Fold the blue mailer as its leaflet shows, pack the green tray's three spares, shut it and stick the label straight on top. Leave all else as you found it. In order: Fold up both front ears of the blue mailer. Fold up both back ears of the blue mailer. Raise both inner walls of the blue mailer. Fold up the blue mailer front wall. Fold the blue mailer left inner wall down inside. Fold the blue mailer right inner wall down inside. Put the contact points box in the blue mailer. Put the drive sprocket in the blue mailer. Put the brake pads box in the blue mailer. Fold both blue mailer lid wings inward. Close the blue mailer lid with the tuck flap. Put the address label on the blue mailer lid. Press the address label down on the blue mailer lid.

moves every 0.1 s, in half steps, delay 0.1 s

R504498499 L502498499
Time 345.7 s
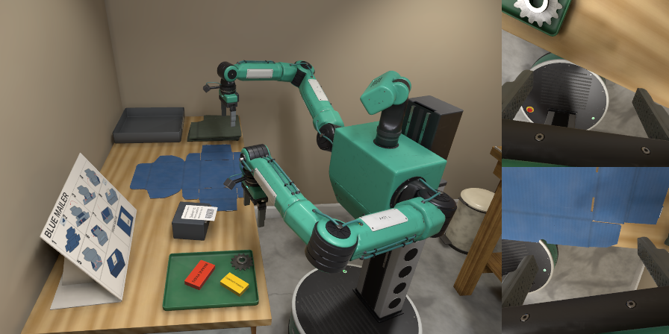C531 R481667622500600500463500593110e564625663 L510691488501600500462500593110e553645406

R504492499 L502492499
R502478499e496482498 L503478500e498482501
R502462499e496466498 L504462499e498466501
R504452499e496458498 L504454499e498458501
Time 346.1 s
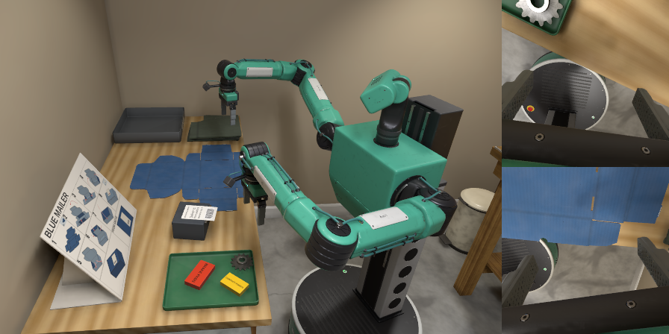C531 R481663622500600500463500593110e564621663 L510686488501600500462500593110e553641406

R504456499e497460500 L503458498e498462501
R502466499e496464501 L502468499e498466501
R502484499 L502484499
hold
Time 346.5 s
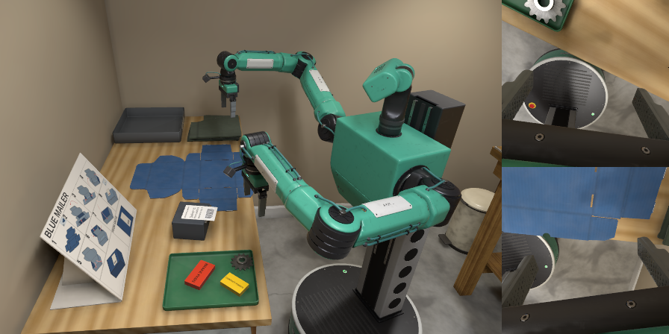C531 R481656622500600500463500593110e564614663 L510680488501600500462500593110e553635406

hold
hold
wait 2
R503500500
R503506500497502500500
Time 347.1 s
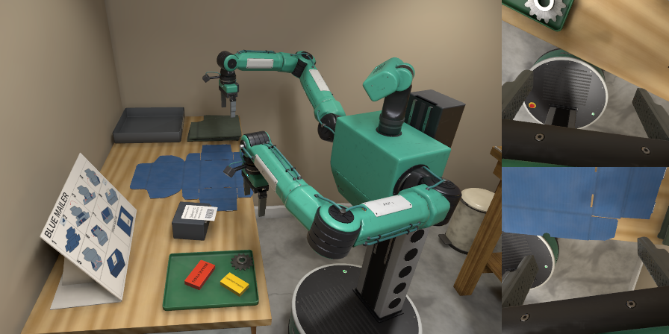C531 R482656622500600500463500593110e564614663 L510680488501600500462500593110e553634406

R501514502496504498500e493522508
R502524503494506499500e492536512
R501534502493508498500e490544513
R499544498490510497500e487552513
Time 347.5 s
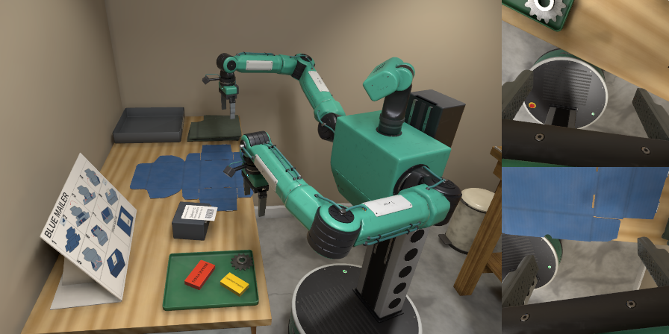C531 R481661622501600496466504594110e564620666 L510680488501600500462500593110e553634406

R495552491489510496500e482560512
R493558482488510494500e475570510
R490564472489510493500e465574505
R486568460489508493500e460584501
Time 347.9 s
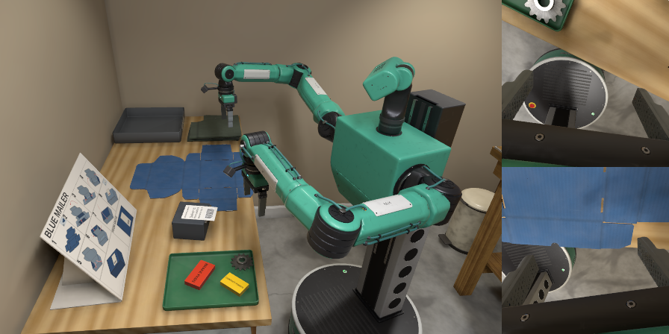C531 R480673620504599487473513595110e559633668 L510680488501600500462500593110e553634406

R484566444489506493500e448584493
R481562431489504493500
R480558417492500493500e433576474
R478550405496498495500e424568466 Le500500500
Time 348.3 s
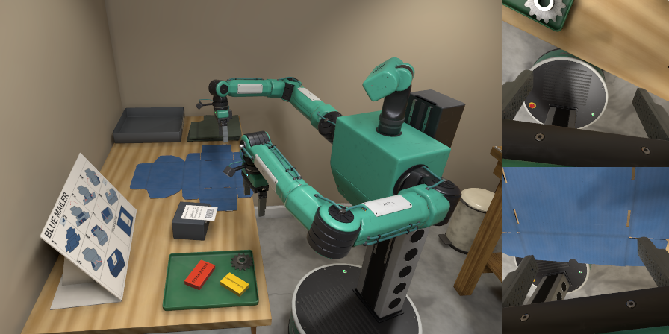C531 R476686609509598480478521595110e551646666 L510680488501600500462500593110e553634406

R476540396499496496500e421556458
R476530383500494497500e411544446
R479522381503492500500e411528440
R484512387505492503500e423518441
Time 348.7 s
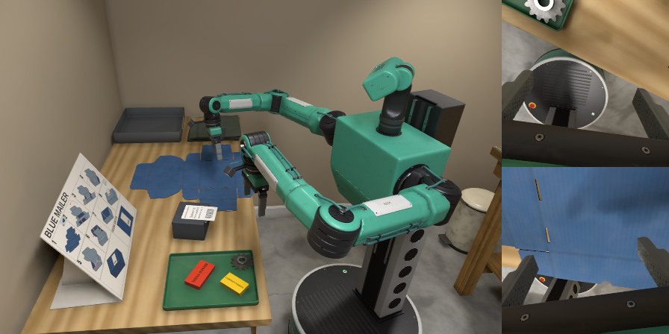C531 R471696585513597480475523594110e531659654 L510680488501600500462500593110e553634406

R487502390508492504500e425508437
R490496398509492505500e428494435
R492490404511492507500e433484435
R496486414510492510500e443476441
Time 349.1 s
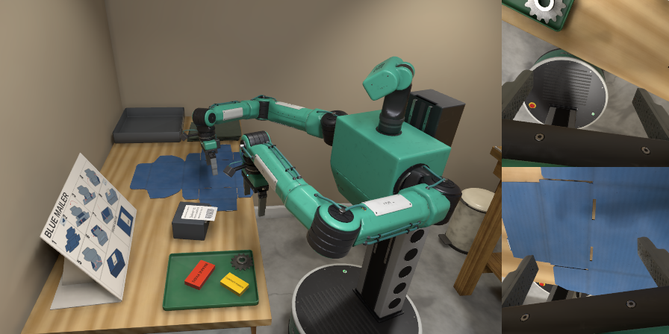C531 R468697562511599487469516594110e516658640 L510680488501600500462500593110e553634406

R497482426512494511500e451472445
R499482437512494511500e459476448
R499482447509496508500e465476453
R500486459508496507500e473476463
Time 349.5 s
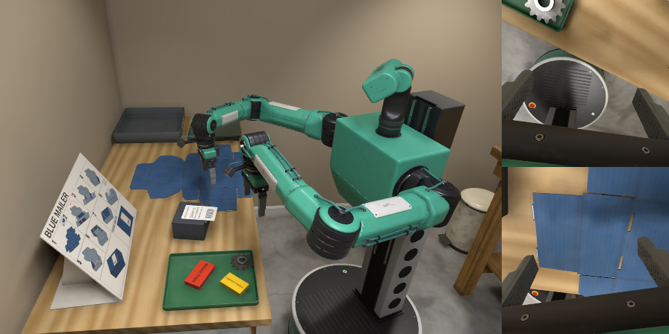C531 R467694548505600495464507593110e508654632 L510680488501600500462500593110e553634406

R500490472506498508500e482482471
R501490482505498506500e488490482
R503494490e494494489
hold
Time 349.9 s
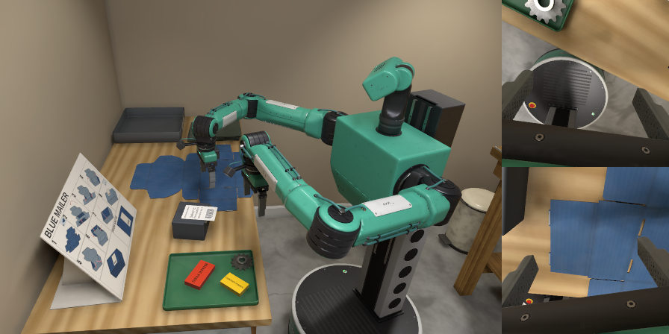C531 R467692541500600500462500592110e504649626 L510680488501600500462500593110e553634406

R503498498
hold
hold
hold
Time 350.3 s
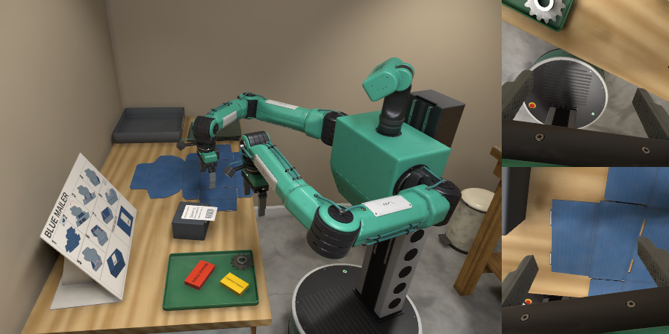C531 R467692541500600500462500592110e504649625 L510680488501600500462500593110e553634406

hold
R504496499
hold
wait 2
B499498499
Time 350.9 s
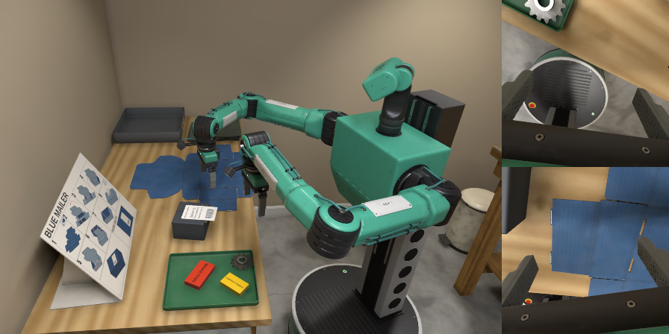C531 R467692541500600500462500592110e504649625 L510680488501600500462500593110e553634406

B496491494
R503496500 B491481486
B485469477
B479459470
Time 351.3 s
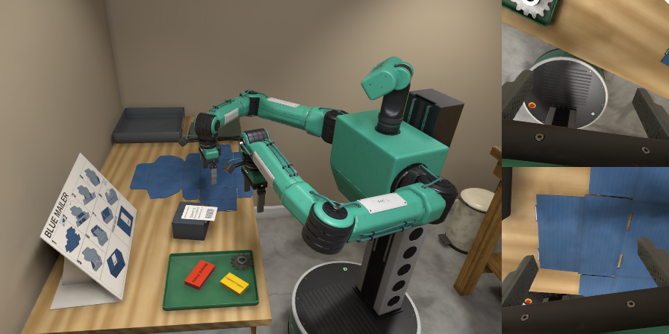C531 R468691554500600501465499594110e509649639 L509680500501600501466500594110e549634417

B475451464
B473446460
B471443457
B471443457
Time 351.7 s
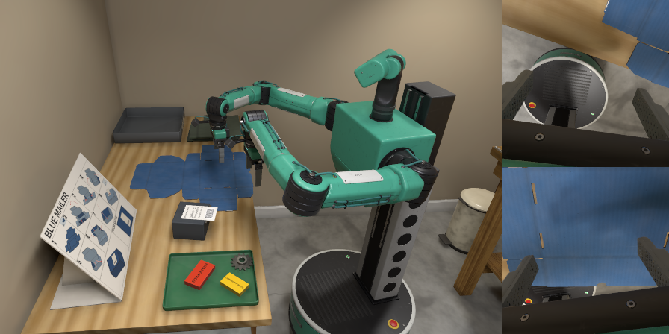C531 R475691593500600500475500597110e521649667 L510680534501600500475500597110e542634442

B471445458
B474450462
B477456467
B483464473
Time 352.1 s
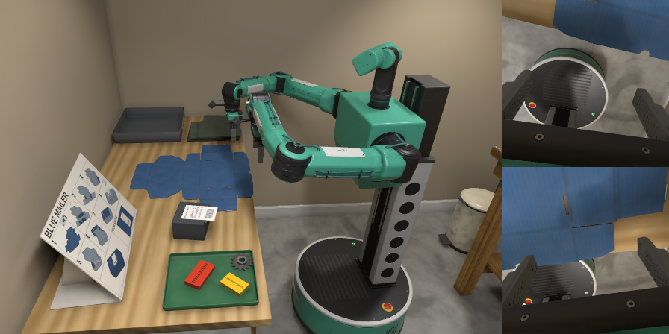C531 R489691641500600500488500599110e547649712 L516680578501600499488501599110e536634487

B488474481
B494486489
hold
hold
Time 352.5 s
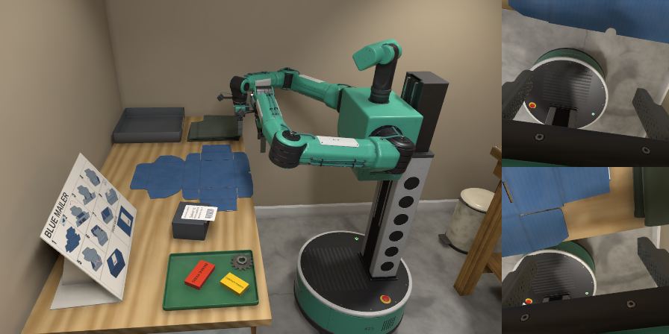C531 R493691654500600500492500600110e554649723 L518680590501600499492501600110e535634498

hold
hold
hold
hold
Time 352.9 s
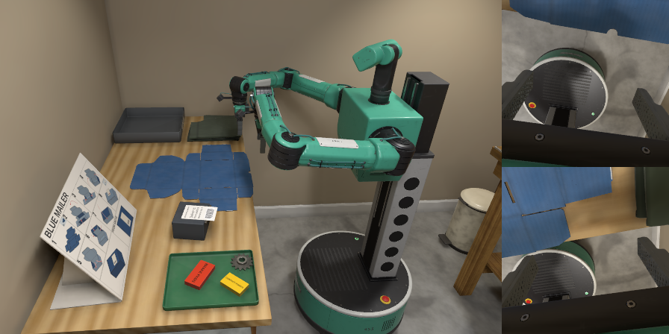C531 R493691654500600500492500600110e554649723 L518680590501600500492500600110e534634499

hold
hold
R501516494500500500471 L490526465500500500476
R499536493500500500460 L476552432500500500460
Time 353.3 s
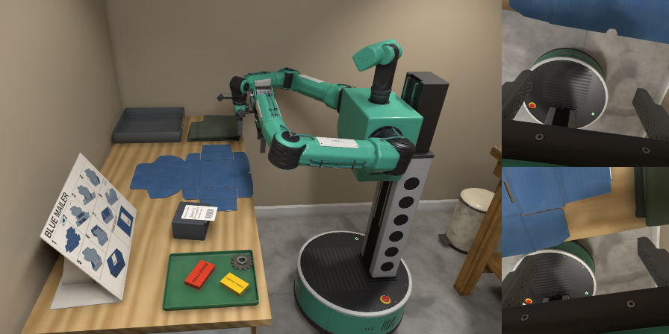C531 R493693653500600500491500600098e554649722 L517682588501600500492501600100e535635496

R497546490500498500460 L470566414500498500461
R497542490500498500460 L470562417501498502460
R498544491501500502466 L472562417501498502476
R498548491501500502463 L472562417500498500473e527532435
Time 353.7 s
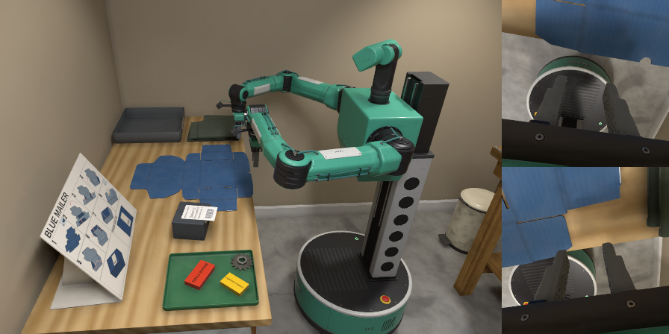C531 R492701652500600500491500600027e553652722 L511694572500600500491500600037e538643485

R498558491 L471564416
R498562491500498500500 L471564418498500501484
R499544493 L472566420
L473562427
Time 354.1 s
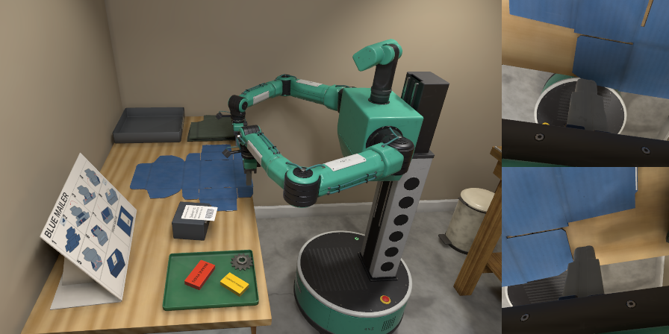C531 R491715650500600500490500599000e552658720 L504710552500600500491500600000e546652469

L484538454501498502500
L496512482
hold
hold
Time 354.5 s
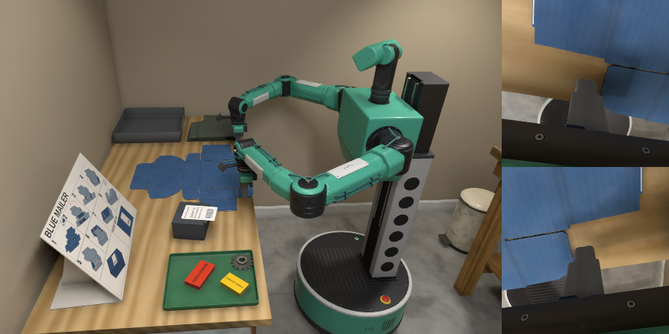C531 R492715650500600500490500599000e552658720 L502716546500600500490500599000e549655465

hold
hold
L503496500
hold
hold
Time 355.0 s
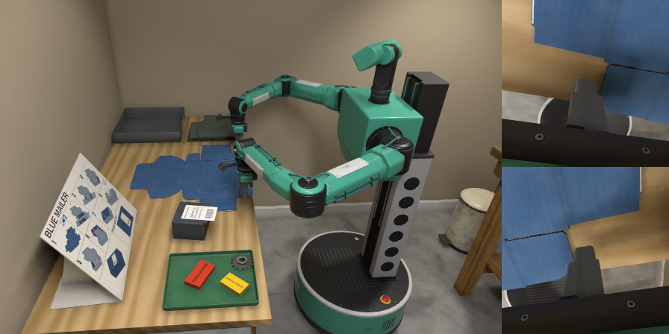C531 R491715650500600500490500599000e552658720 L502715547500600500490500599000e549654465

hold
R504510499 L502510499
R504522499 L502522499
R503530500 L503530500
R502528499e498508497 L503528500
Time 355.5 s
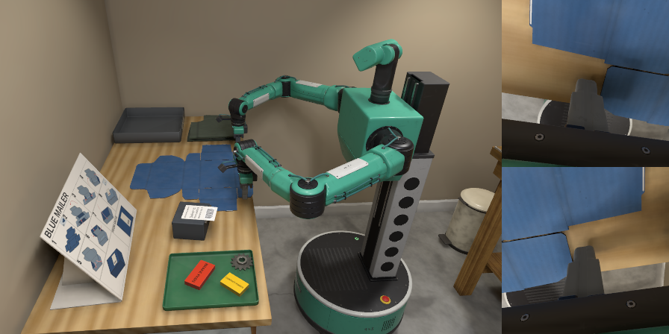C531 R492718650500600500490500599000e553660720 L502718547500600500490500599000e549657465

R502518499e498504497 L502518499
Re498504497
hold
hold
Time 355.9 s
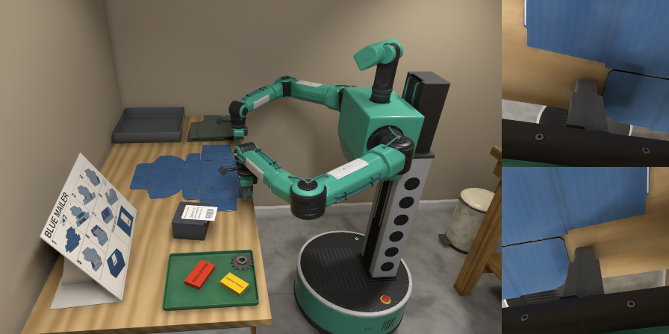C531 R492719650499600500490500599000e552659720 L502720547499600500490500599000e548657466

R503506488 L502506509
R505502478 L502502519
R504502476 L502500522
R506500485 L503500513
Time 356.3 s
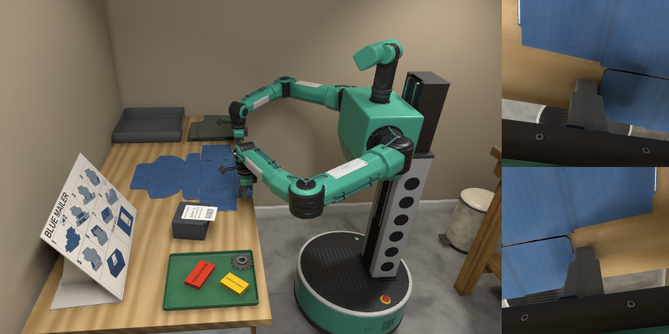C531 R492719647500600501490499599000e551660719 L502720549500600500490500599000e547657468

R514500492 L512500506
R525500493 L524500504
R533500494 L531500504e503498495
R532500495 L531500504e502494496
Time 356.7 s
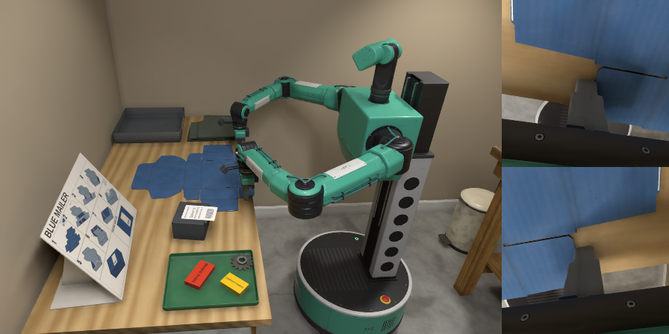C531 R495719647499600501490499599000e553660721 L505720549500600500489500599000e548656466

R521502494e502498503 L522500505e502500496
R509500493
R507492492 L505492506
R507482492 L503480508
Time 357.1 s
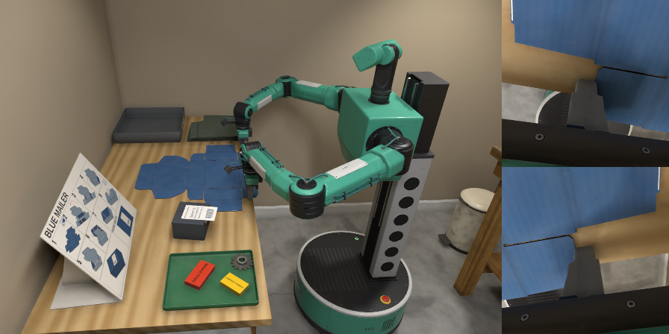C531 R498719647500600501490499599000e553659721 L508720549500600499489501599000e548656466

R506468488 L503468510
R505462483 L501462514
R503458478 L501458520
R504462476 L501460520
